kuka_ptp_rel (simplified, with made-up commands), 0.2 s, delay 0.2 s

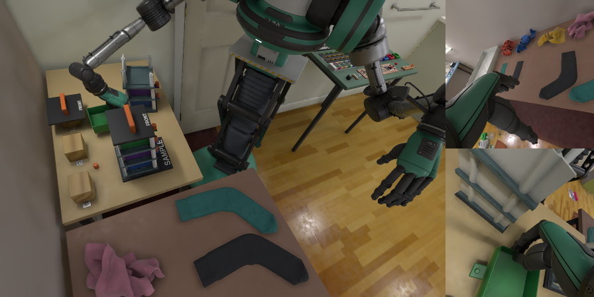R joints 30 45 -32 56 70 -96 -144, 387 -438 858, 13 -13 -98, -72 67 -18, 0, tips 15 40 125, 25 52 126, 7 55 125, -9 40 60, -21 40 55. L joints -2 45 35 124 54 -97 3, 380 430 1175, 0 0 -100, -100 0 0, 96, tips 15 12 123, 21 -106 124, 4 -106 126, -13 -107 122, -28 -104 102. Torso joints 425. Base. Camera 836 139 1599, -58 -14 -80, -45 87 18

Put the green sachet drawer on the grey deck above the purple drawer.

R: PTP_REL {A1 -0.64, A2 1.17, A3 3.00, A4 3.59, A5 2.41, A6 -1.06, A7 9.06}
R: SET_little({little_x -0.2, little_y 1.2, little_z -1.0})
